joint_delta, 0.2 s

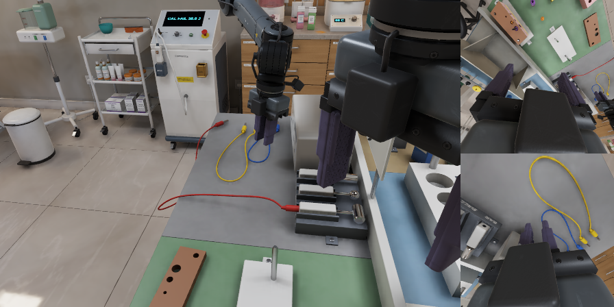R joints -7 36 -77 118 31 -81 37, 139 -97 91, 10 -2 -99, 19 -98 4, 22. L joints 121 72 -131 118 -75 3 133, 388 402 359, 0 0 -100, 0 -100 0, 94. Torso joints 706. Base. Camera 584 513 540, -41 -73 -55, -86 51 -4

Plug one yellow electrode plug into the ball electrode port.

R349568659545374566399500 L499499500500501499501500 B500500500
